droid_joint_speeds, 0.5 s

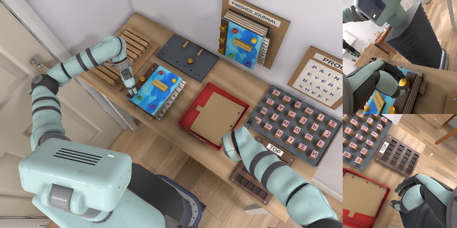R joints 134 74 -126 132 -88 59 -15, 393 -160 162, 29 64 -71, -28 -65 -71, 20, tips 13 23 104, 20 56 105, 5 56 105. L joints 47 67 -38 94 150 -112 -52, 422 284 64, -1 -1 -100, 52 86 -1, 17, tips 14 -23 104, 20 -53 105, 5 -52 105. Torso joints 242. Base. Camera 163 -223 1029, 24 29 -92, 54 -83 -12

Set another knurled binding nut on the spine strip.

[0.00, 0.00, 0.00, 0.00, 0.00, 0.00, 0.00, 0.75, 0.000, 0.000, 0.000, 0.000, 0.000, 0.000, 0.000, 0.000, 0.000, -0.09, 0.05, 0.07, 0.07, -0.11, 0.21, 0.09, 0.73, 0.002, 0.032, 0.007, 0.002, -0.014, 0.003, 0.001, -0.020, 0.007, 0.000, 0.000, 0.000, 0.000]
